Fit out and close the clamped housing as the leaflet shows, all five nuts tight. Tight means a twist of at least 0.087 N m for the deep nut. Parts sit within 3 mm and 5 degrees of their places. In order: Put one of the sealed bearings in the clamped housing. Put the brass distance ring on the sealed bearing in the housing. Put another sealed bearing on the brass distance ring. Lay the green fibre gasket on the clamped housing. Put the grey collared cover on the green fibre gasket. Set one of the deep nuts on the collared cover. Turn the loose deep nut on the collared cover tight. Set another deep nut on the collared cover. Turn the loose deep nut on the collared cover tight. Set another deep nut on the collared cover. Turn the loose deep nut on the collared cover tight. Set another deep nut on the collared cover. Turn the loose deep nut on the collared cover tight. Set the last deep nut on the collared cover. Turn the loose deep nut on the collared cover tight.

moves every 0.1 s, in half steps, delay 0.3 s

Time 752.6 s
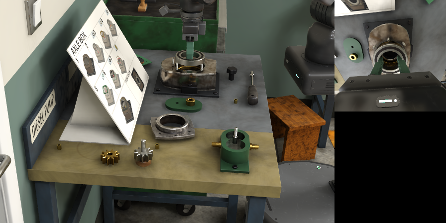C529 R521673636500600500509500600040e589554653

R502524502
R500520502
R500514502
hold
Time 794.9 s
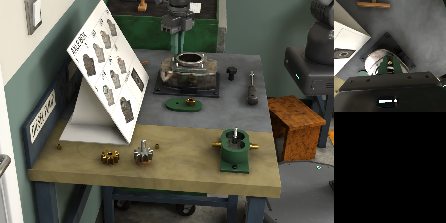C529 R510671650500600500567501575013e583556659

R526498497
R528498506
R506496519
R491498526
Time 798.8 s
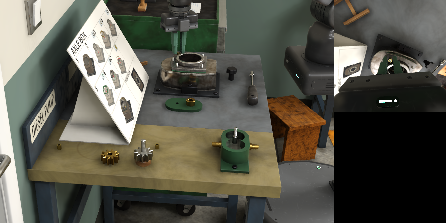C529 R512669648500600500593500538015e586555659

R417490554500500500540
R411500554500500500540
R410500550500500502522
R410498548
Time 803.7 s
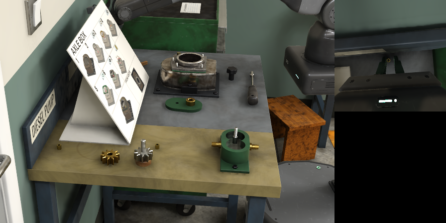C529 R440692682459591504510500600021e547597672

hold
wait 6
R505498497500500498500
R509498494499500496479
R507498494
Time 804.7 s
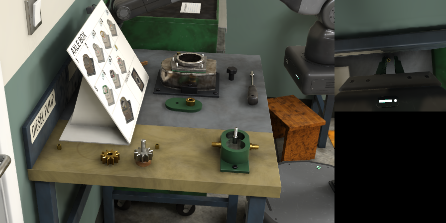C529 R440692683460591504509500600021e547597672

hold
hold
R502496500
R502484500
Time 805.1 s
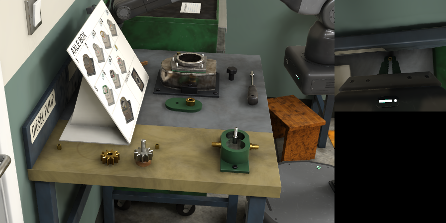C529 R441692682461592504509500600009e547597672

R504466501
R519442502500502500500
R533422503500506500500
R542408503500512500500
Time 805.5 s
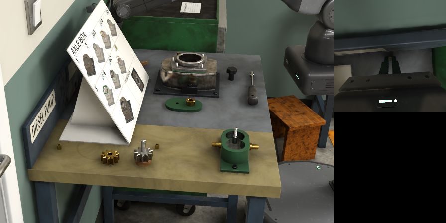C529 R442688682461592504509500600009e548595672

R549408502500520500500
R563422489500526500500
R574438472500528498500
R580464454500530498500
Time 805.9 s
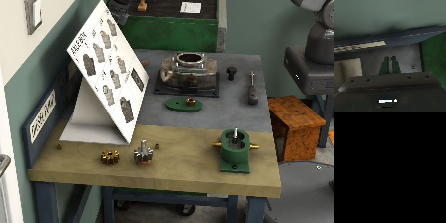C529 R450670682461592507519500598009e558579672

R584486443502530500500
R585496437502530500500
R584498435500530500500
R584498435498528500500
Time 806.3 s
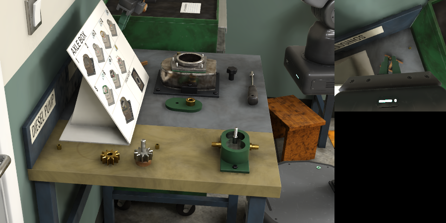C529 R467662673464592516540500592009e570565666

R583498438498528500500
R585500437500530498500
R585500437500530498500
R584498435500530500500
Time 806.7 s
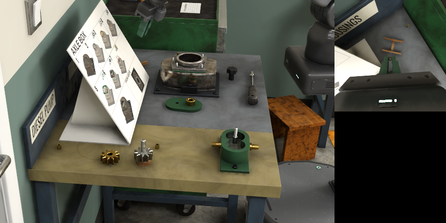C529 R486661659468592523559500581009e581558658

R585498437500530500500
R585498437500528498500
R585500437498528498500
R581500438498522500500
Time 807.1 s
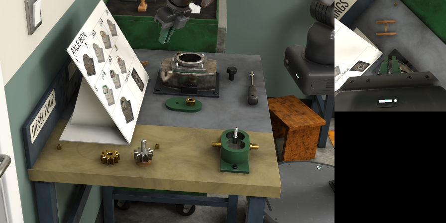C529 R507661643475592531578500563009e590554651

R575500441500516500500
R563504452
R549508463
R532508477
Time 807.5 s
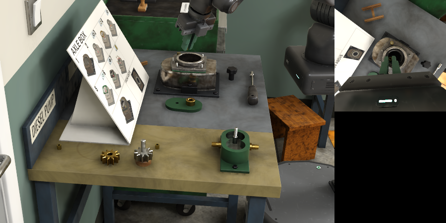C529 R524662629480592534586500551009e599552644

R520508488
R511508496
R504504499
hold
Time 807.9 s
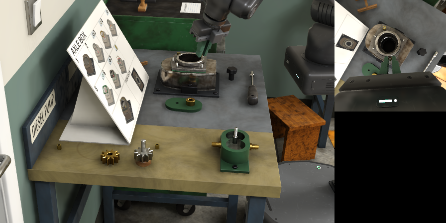C529 R530664624480592534586500551009e602551641

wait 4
R501500504
hold
hold
hold
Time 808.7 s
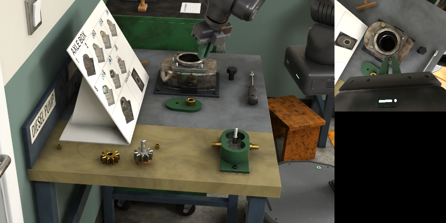C529 R530664624480592534586500551009e602551641

R502508502
R502518502
R502522502
R502520502
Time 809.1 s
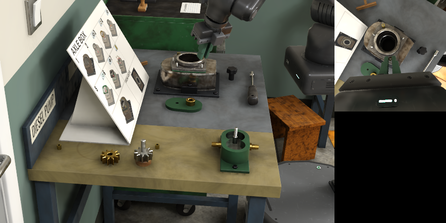C529 R530666624480592534586500551009e602552641

R503518504
R503514504
R501508504
hold
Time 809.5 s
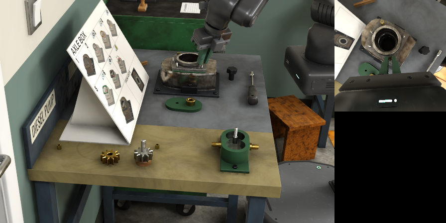C529 R530670624480592534586500551009e600553639

hold
R501498504500502500510
R501498504500502500504
hold
hold
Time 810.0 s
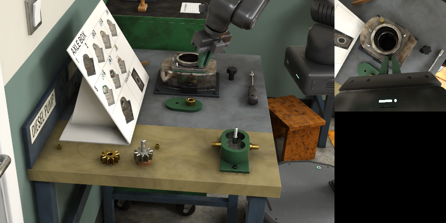C529 R530671624480592534586500551009e599554639

hold
hold
R504500501493500495500
R504500499481500488500
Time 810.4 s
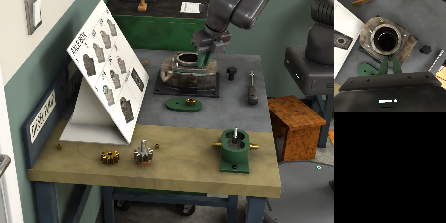C529 R530671625480592534587500550013e599554639

R504498499472500483500
R504498499470500484500
R504500497470500484500
R504500497470500482500
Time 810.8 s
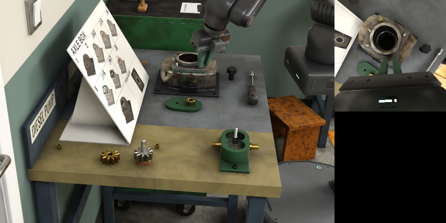C529 R530671624488597522586499550013e598553642

R500498498475500487500
R494498501
R494498493498500498500
R502498479
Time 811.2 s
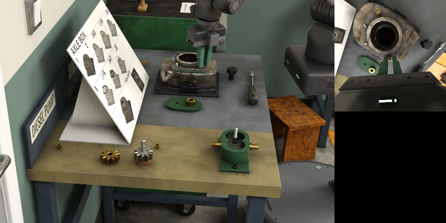C529 R531671623499600503586500550013e596552648

R512498479
R523498493
R519500514
R499498525
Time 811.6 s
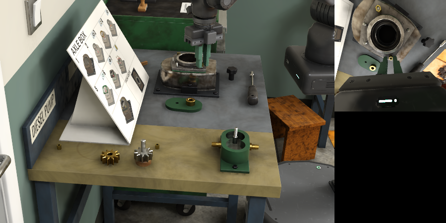C529 R531671621501600500586499550013e596552647

R484498520
R476498513
R482498502
R498498480
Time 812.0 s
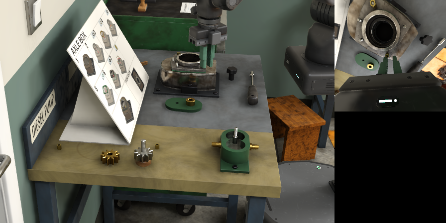C529 R533672622501600499586500551013e597551648

R512498477
R523498493
R519498512
R499498525
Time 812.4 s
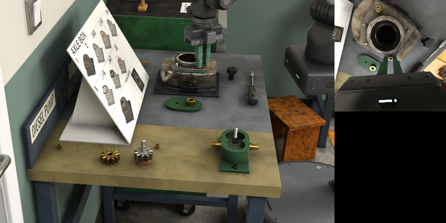C529 R531672622501600500587499550014e596552647

R484498520
R478498513
R484498501
R498498480
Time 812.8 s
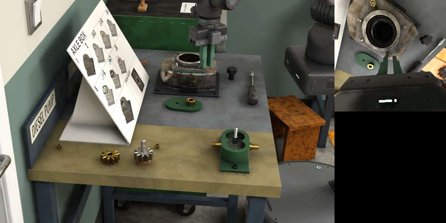C529 R533671622500600499586500551013e597551648

R512498477
R523498493
R519500512
R499498525
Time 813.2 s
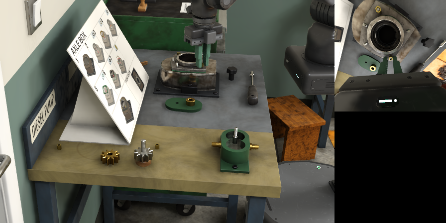C529 R531671622501600501587499550014e596552647

R484498520
R476498513
R484498501
R500498480
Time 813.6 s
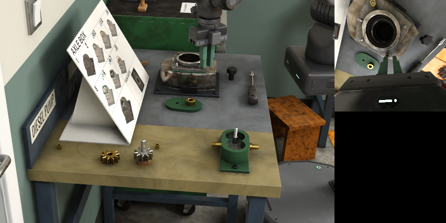C529 R533671622500600499586500551014e597551648

R513498477
R523498491
R519500512
R499498525
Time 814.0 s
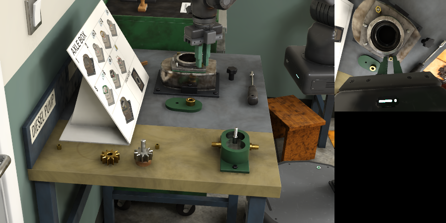C529 R531671622501600500587499550014e596552647

R484498520
R476498513
R484498501
R499498478
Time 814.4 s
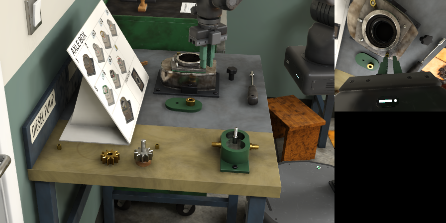C529 R533672622500600499586500551014e596551648

R513498477
R523498493
R519500512
R499498525
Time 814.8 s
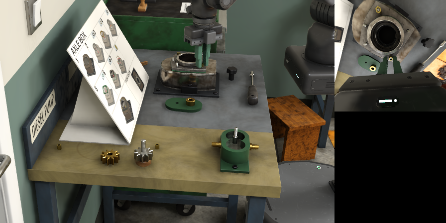C529 R531671622501600501587499550014e596552647

R484498520
R478498513
R484498501
R499498478
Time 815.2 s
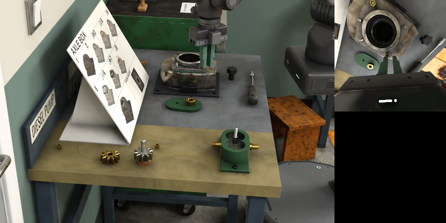C529 R532672622500600499586500551014e596551648

R513498477
R523498493
R519498514
R499498525
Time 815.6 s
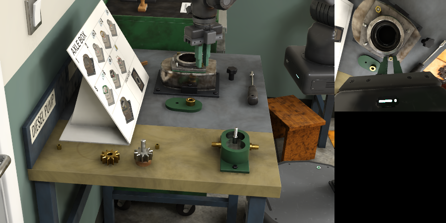C529 R531672622501600501587499550014e596552647

R488498519
R486498511
R489498506
hold
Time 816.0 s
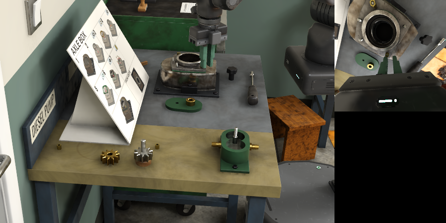C529 R533671622500600499586500551013e597551648

hold
R502500500
hold
hold
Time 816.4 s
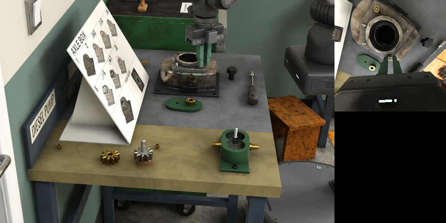C529 R531671623500600500586500550013e596552648

hold
R502498500
hold
hold
R502498502
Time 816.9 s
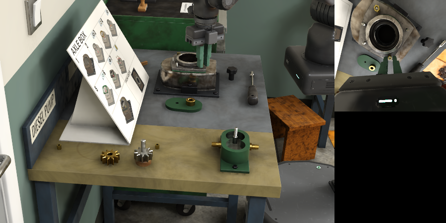C529 R531672623500600500586500550013e596552648

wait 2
R496498503
R492498502
R498498488
R506498478
R516498486
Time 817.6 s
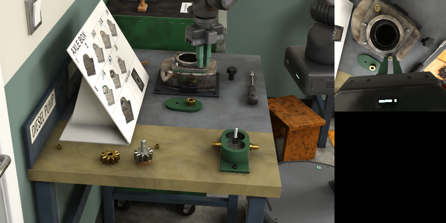C529 R530671623501600500586499550014e595552648

R524500507
R511498522
R491496524
R478498513
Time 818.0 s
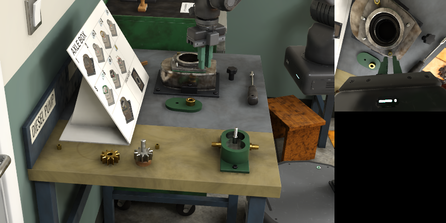C529 R533672621500600500586500550013e597551647

R475498505
R480498494
R502498479
R517498484
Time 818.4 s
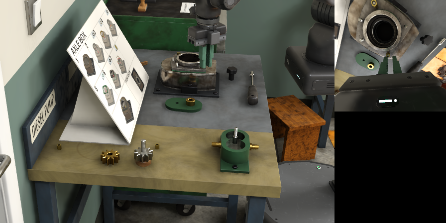C529 R530671623501600500586499550014e596552648

R523498503
R511500522
R491498524
R479498515
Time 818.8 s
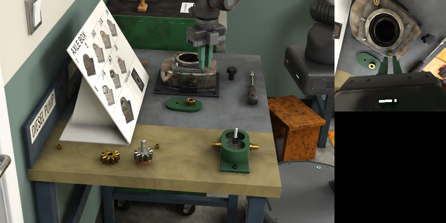C529 R533672621500600500586500550013e597551647

R475498505
R480498494
R502500479
R517498484
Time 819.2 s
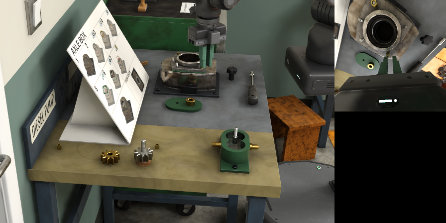C529 R531671623501600499586500551013e596552648

R523498503
R510498520
R491498524
R479498515
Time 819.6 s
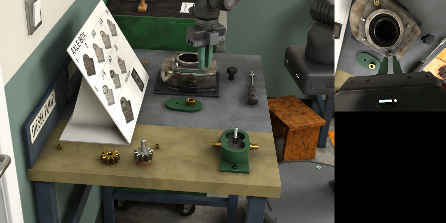C529 R533672621500600500586500550013e597551647

R475498505
R480500494
R502500479
R517498484
